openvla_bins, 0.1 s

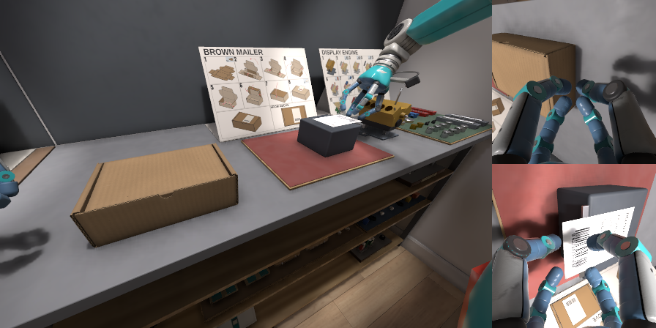R 314 -154 528, -51 83 24, -83 -54 12, 40, tips 0 -27 123, 26 0 123, 0 27 123, -26 0 123. L -294 41 208, 52 58 63, -25 81 -53, 12, tips 0 13 123, 13 0 123, 0 -12 123, -13 0 123. Base. Head -35 31. Camera 246, 0 -85 -52

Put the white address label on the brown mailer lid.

125 131 128 128 128 128 82 128 128 128 128 128 128 128 128 128 128 128 128 128 128 128 128 128 128 24 128 128 128 128 128 128 128 128 128 128 128 128 128 128 128 128 128
